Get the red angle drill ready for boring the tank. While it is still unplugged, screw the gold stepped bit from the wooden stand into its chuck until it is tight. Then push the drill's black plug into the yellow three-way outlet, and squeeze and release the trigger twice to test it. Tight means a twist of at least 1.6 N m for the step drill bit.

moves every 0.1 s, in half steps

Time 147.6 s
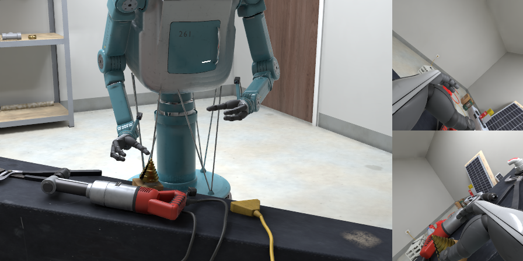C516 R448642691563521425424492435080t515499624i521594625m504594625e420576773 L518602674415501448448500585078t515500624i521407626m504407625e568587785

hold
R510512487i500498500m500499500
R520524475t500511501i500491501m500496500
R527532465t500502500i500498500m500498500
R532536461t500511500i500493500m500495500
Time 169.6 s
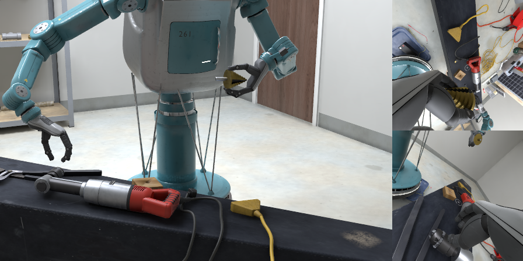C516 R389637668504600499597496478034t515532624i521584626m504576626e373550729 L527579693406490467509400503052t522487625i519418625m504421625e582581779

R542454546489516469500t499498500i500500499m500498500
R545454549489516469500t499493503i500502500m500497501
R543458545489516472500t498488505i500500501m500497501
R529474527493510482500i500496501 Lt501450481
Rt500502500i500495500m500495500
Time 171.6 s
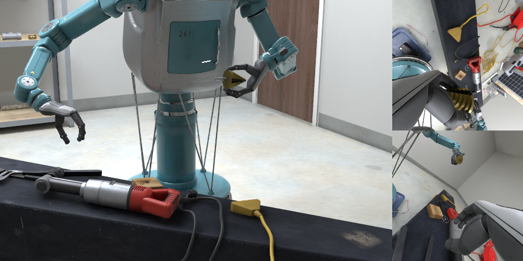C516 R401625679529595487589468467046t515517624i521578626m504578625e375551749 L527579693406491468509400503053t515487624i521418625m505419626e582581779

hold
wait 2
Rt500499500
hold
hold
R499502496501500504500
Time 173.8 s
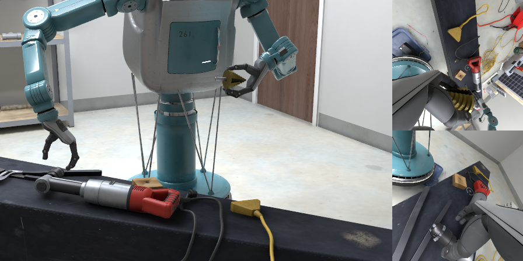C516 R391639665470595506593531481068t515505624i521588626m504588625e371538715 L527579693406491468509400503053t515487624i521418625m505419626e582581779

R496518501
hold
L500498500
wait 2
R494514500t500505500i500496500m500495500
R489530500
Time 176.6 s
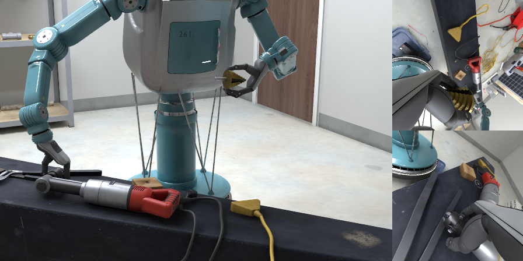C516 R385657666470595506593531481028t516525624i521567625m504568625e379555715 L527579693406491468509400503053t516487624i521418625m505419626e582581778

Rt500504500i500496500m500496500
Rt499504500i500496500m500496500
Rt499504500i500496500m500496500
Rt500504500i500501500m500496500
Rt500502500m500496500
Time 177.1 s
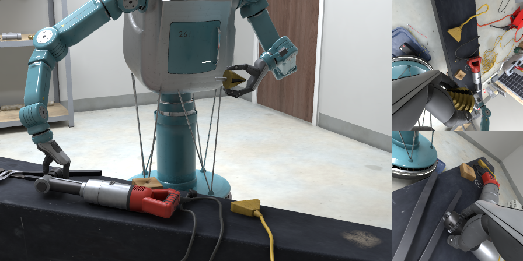C516 R385657666470595506593531481019t515529625i521565626m504562625e379555715 L527579693406491468509400503053t516487624i521418625m505419626e582581778

Rt500499500m500496500 Lt504450481
Rm500495500
Rt501510497i500494498m500498499
Rt504533487i499479493m500491495
Rt507548472i499468485m501484491
Rt508548468i499466482m501482490
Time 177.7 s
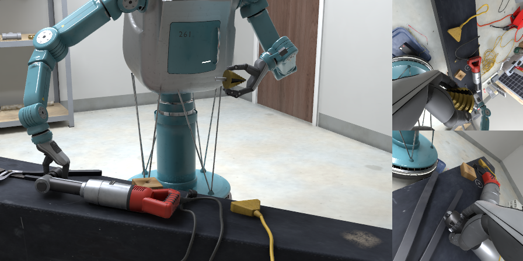C516 R385657666470595506593531482007t516537622i520562624m505556623e379555716 L527579693406491468509400503053t515487624i521418625m505419626e582581778

Rt507544471
Rt505536477m500492496
Rt504531480m501496499
Rt505532478i499472485
hold
Rt505533477m501495497
hold
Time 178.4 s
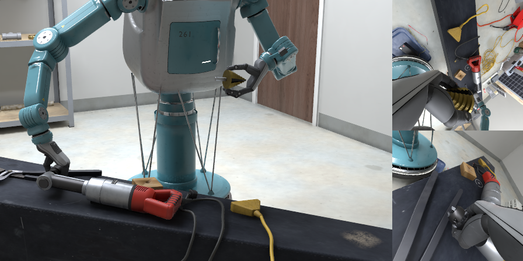C516 R385657666470595506593531481000t517547618i521555621m504546619e379555715 L527579693406491468509400503053t515487624i521418625m505419626e582581779

hold
R500486500499498490500
R499478501496498482500
R500476503495498477500t504533478i499472484m501496498
R500474503496498476500
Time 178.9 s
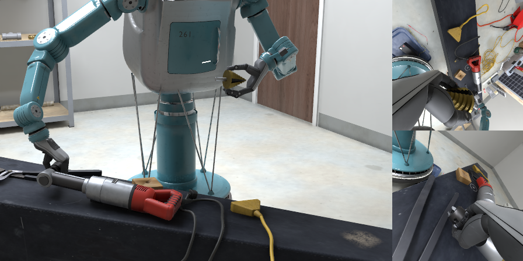C516 R386655666481598504596519480000t517547618i521555621m504547619e379555717 L527579693406491468509400503053t515487624i521418625m505419626e582581779

R503470503495498474500
R504466501495498472500
R508462503493498470500
R511458503493498470500
R520456517491502470500
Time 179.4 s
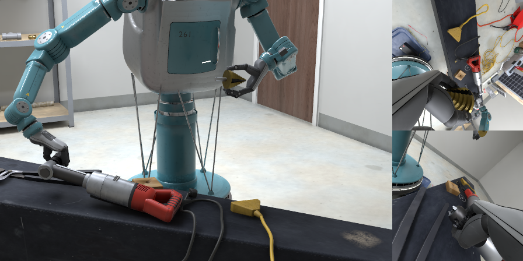C516 R390647665505600500598495479000t517547618i520555621m505547619e379556719 L527579693406491468509400503053t515487624i521418625m505419626e582581778

R528454534491508470500
R536450546491512470500
R540444547488512470500
R543432547486512472500e496498590
R543434547486512472500e504500591
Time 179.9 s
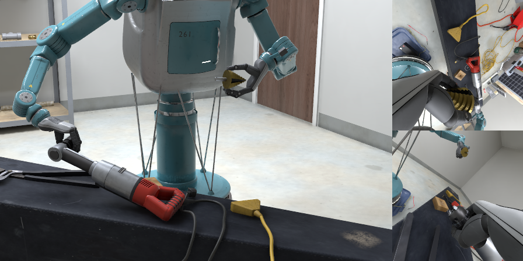C516 R401635676528595490590470468000t518546618i520555621m505546619e376555738 L527579693406491468509400503053t515487624i521418625m505419626e582581778

R547440543483512471500t502533478i499471483m500497499e511502584
R552448542483512471500e519504579
R553446538483512474500e524508574
R555448536482512476500e530508571
R555450533482512476500e534508567
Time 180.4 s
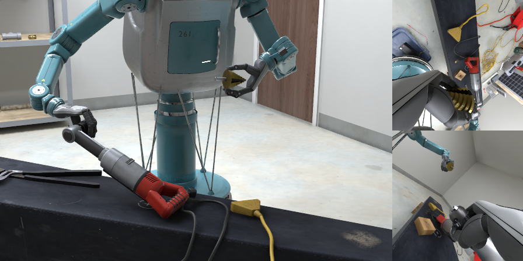C516 R415623684547584473574446461000t518545619i520554621m505546620e382556758 L527579693406491468509400503053t515487624i521418625m505419626e582581779

R558450531481512477500e539510563
R560450528481512477500e543512559
R562452526479512478500e550516555
R563454522479510478500e554516550
R565454521478510480500t501534478e547512540
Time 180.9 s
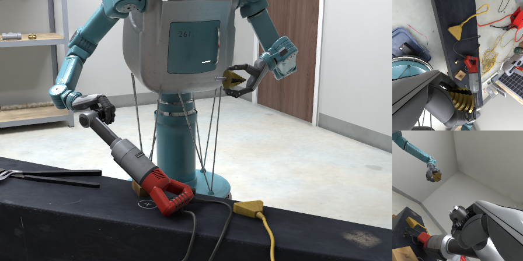C516 R431612689559567455555426462000t517545619i520554621m505545619e394559774 L527579693406491468509400503053t515487624i521418625m505419626e582581779

R566456517476512481500e535502533
R566458514476512481500e525498526
R568458510475512483500m500499500e524500519
R569458508475512483500e524506513
R569460505475512485500t501534478m500496497e525510509
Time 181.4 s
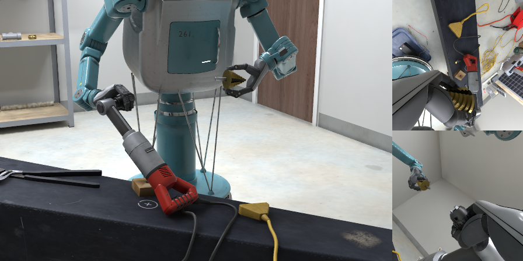C516 R445603691563547438535412470000t517545619i520553621m505545620e403560782 L527579693406491468509400503053t515487624i521418625m505419626e582581779

R568462501475512485500e523514503
R569462497473512487500e524520496
R568462495473512487500e526524492
R565460493476512487500t503534478i498472482m501495497e524526488
R565464490479512487500t509536474i498474485e523528483
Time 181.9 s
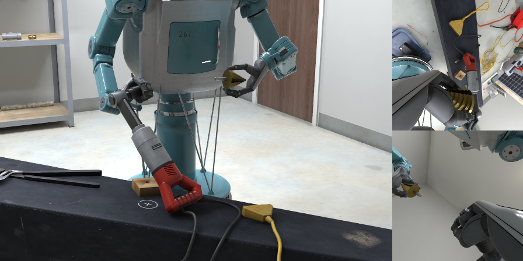C516 R463592688559518421516402489000t515549618i521552622m505545619e410566781 L527579693406491468509400503053t515487624i521418625m505419626e582581778

R564466485479514487500i498474484m501493497e526534475
R561468483476514487500t508536473i498472482m500491496e526536469
R560470478478514488500i497470481e526540461
R560470475478512488500e526542455
R560472473478512488500m500491495e529544447
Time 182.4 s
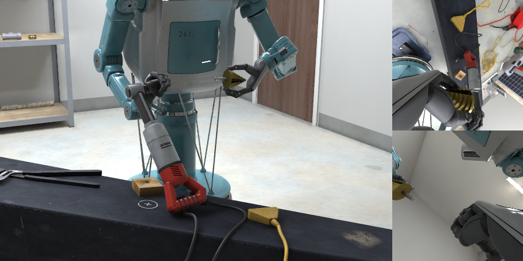C516 R477583683549491413502401511000t516550618i522553623m505545620e417575773 L527579693406491468509400503053t515487624i521418625m505419626e582581779

R558474471476512490500e531542440
R556478468478512491500t507535474e532540438
R549482467480512494500i497469480e533536440
R540486470483510497500e528528445
R534492475487508498500m500490495e519522448
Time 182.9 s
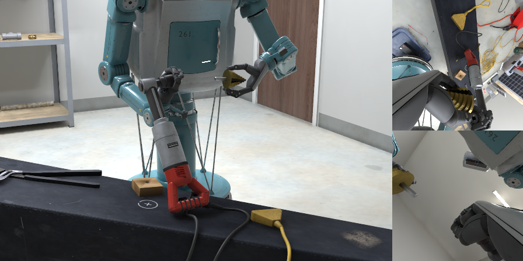C516 R487575676538471412495405530000t515551618i522554623m505545620e424584758 L527579693406491468509400503053t515487624i521418625m505419626e582581779

R532496475487508498500t507535473i497468479e516520448
R530498476487506498500e516518448
R523502481491504503500e515512463
Rt508536472i497468481e512506480
R511512495i497468480
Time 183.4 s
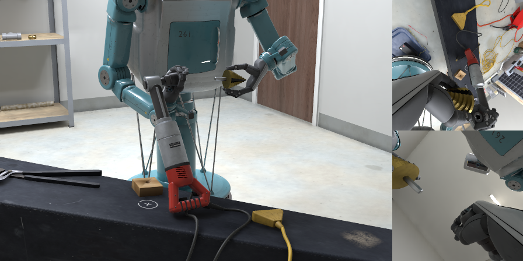C516 R491573674535465413494407535000t516552618i522554624m505539617e426587750 L527579693406491468509400503053t515487624i521418625m505419626e582581779

hold
Rt508536472
L497498500501500499500
R509508494e504504485 L486494503504500496500
R507504493i497467479e499502482 L472490505507500493500
R506500494e496502482 L459486509510500490500
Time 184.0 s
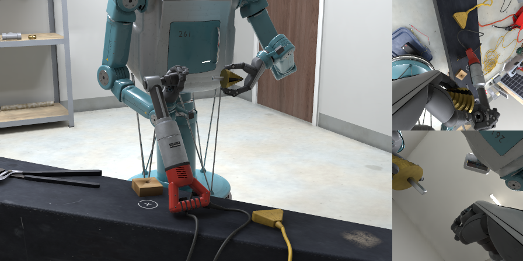C516 R491573673536465413494406535000t515553618i522555624m505539617e424587750 L524578694406494468506400501053t515487624i521418625m505419626e582581777

R506498497e495502483 L452484511514500489500
R506496497e493502484 L449484511514502489500
R504494499497502503500e493502487 L452486508510502490500
Rt508536471e496500493 L457490505507502493500
L465494498506500494500
